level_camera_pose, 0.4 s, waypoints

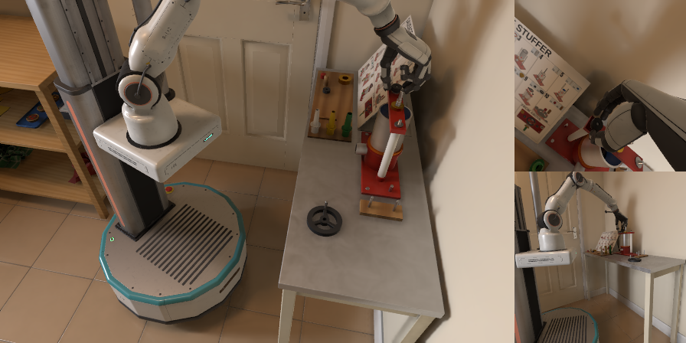R 418 602 949, 0 100 -1, 100 0 -7, 36, tips 21 38 177, 34 95 178, 9 95 178, -14 57 94, -30 56 85. Base. Camera 1594, -1 71 70, 100 1 0
R604650487500600499600500493036t500500500i500500500m500500500r500500500l500500500 B500500500

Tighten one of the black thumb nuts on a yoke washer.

R605650487500600500600500500025t500502499i500491500m500491500
